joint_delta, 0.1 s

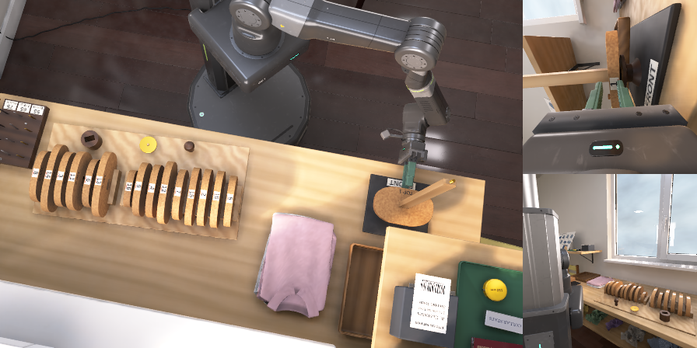R joints -29 88 56 81 -84 55, 688 89 75, 65 -76 0, 0 0 -100, 26. Torso joints 533. Base. Camera 623 -439 1478, -16 14 -98, 62 78 1

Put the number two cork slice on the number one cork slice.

R485482547499509494500 B500500500
